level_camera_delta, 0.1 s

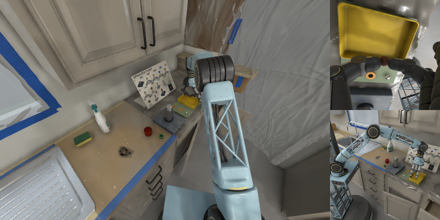R 214 622 814, 11 99 -7, 86 -13 -49, 11, tips 0 -19 158, 30 97 176, 0 15 160, -30 95 177. Base. Head 10 44. Camera 1640, 0 70 72, 100 0 0

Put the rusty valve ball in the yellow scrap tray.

R512516512500519499489t500506497i500500500m500492496r500500500 B500500500
